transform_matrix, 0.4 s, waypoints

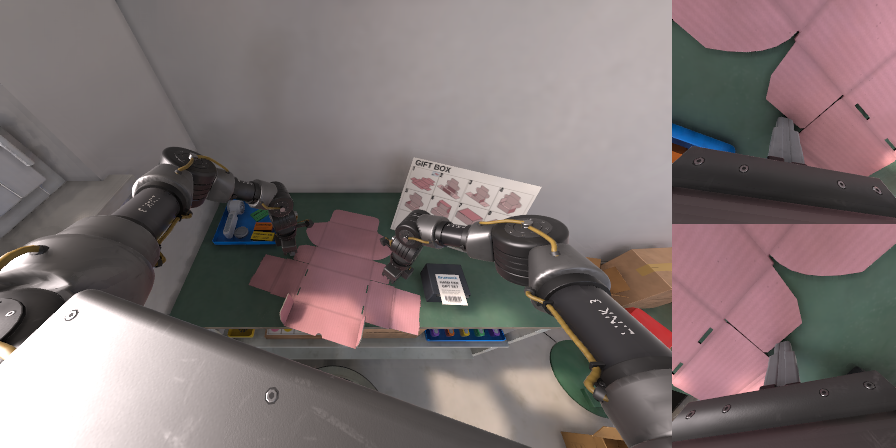R 521 -73 793, 0 -1 -100, 87 -49 0, 0. L 517 320 793, 0 1 -100, -86 -51 -1, 0. Base. Camera 124 22 1543, 60 18 -78, 29 -96 0
right matrix: 0.492 0.871 -0.001 0.521 0.871 -0.492 -0.012 -0.073 -0.011 0.005 -1.000 0.793; gripper: 0.000
left matrix: 0.507 -0.862 0.000 0.517 -0.862 -0.507 0.010 0.320 -0.008 -0.005 -1.000 0.793; gripper: 0.000
base: 0.000 0.000 0.000

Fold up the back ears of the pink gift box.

right matrix: 0.492 0.870 -0.007 0.521 0.870 -0.492 0.038 -0.058 0.030 -0.025 -0.999 0.825
left matrix: 0.506 -0.862 -0.002 0.517 -0.862 -0.506 -0.043 0.307 0.036 0.023 -0.999 0.825
